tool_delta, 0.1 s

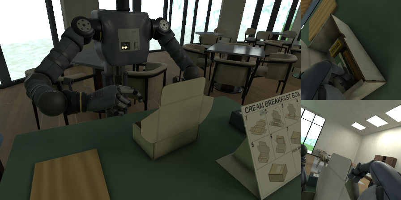R -60 284 536, 67 64 38, 70 -71 -4, 70, tips 15 4 124, 24 89 126, 6 89 125, -10 40 66, -22 39 60. L 167 475 764, 29 95 -9, 77 -17 61, 25, tips 15 -27 124, 24 -66 125, 6 -67 125, -10 -40 66, -22 -39 60. Base. Camera 1311, 1 44 90, 100 -3 0

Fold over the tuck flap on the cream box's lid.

R488524511489514503501t500499500i500500500m500500500r500500500l501500500 L500500500500500500501t500500500r500500500l500500499 B500500500
